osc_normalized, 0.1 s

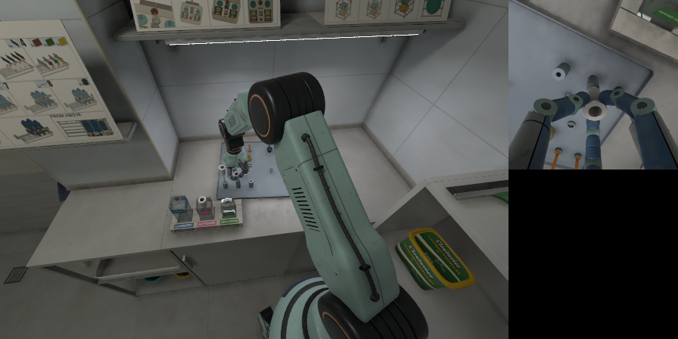R 556 59 914, -1 0 -100, 41 91 0, 17, tips 0 -14 147, 15 8 147, -16 9 147. Base. Camera 41 181 1561, 61 -24 -76, -37 -93 0

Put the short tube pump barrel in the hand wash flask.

[0.000, 0.000, 0.000, 0.000, 0.000, 0.000, 0.99, 0.000, -0.009, 0.002, 0.011, 0.006, 0.006, -0.011, 0.007, 0.005, 0.000, 0.000, 0.000]
